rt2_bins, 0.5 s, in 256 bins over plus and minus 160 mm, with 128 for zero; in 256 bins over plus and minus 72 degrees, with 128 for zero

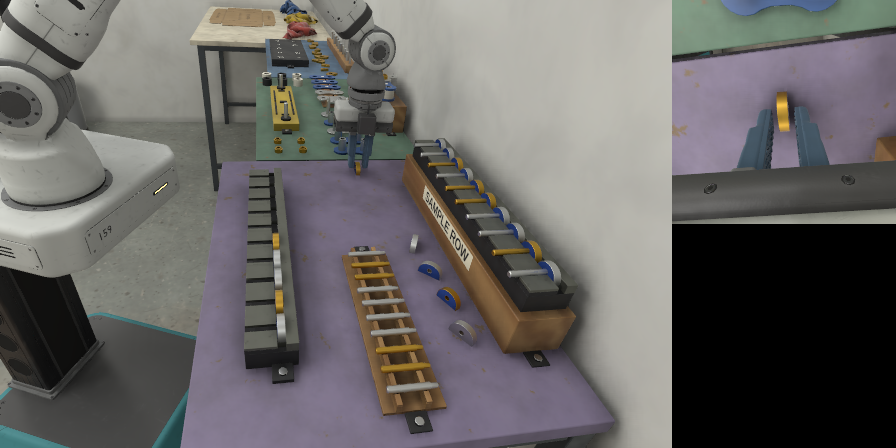R 529 284 25, -1 0 -100, 93 36 -1, 18. Camera 653 -493 404, -17 81 -57, 97 25 7

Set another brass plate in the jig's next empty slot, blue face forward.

0 128 127 136 128 128 128 255
